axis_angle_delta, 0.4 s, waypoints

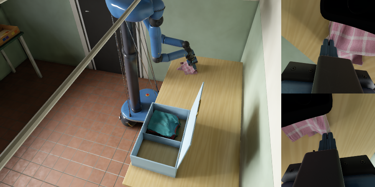R 483 -232 74, 37 -10 -92, 89 -25 39, 2. L 519 -110 69, 38 -10 -92, -89 25 -39, 2. Base. Camera -509 -1739 1469, 18 69 -70, 95 -32 -7

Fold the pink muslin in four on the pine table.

right position: 3.1 -0.9 -3.3; rotation: 0.63 0.77 0.06 0.4; gripper: 0.2
left position: 2.8 -0.7 -3.0; rotation: 0.12 0.99 0.03 0.6; gripper: 0.0
base: 0.0 0.0 0.0
